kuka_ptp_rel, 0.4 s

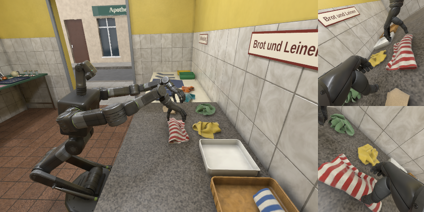R joints 118 23 -97 71 -104 70 -128, 685 -106 103, 1 0 -100, 100 -1 1, 81, tips 15 -1 124, 21 95 126, 4 95 125, -13 95 121, -28 96 106. L joints 95 26 -56 44 107 -62 -49, 742 159 110, 24 -35 -91, -51 75 -42, 50, tips 15 -14 125, 21 -80 126, 4 -79 126, -13 -80 121, -28 -82 109. Torso joints 170. Base. Camera 564 -1005 604, 1 91 -41, 100 -3 -3

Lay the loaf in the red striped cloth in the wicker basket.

R: PTP_REL {A1 -1.71, A2 -2.69, A3 -0.99, A4 0.85, A5 -2.01, A6 -0.62, A7 4.30}
R: GRIP(80.9)
L: PTP_REL {A1 -0.01, A2 0.05, A3 0.00, A4 0.08, A5 0.00, A6 0.01, A7 0.04}
L: GRIP(50.3)
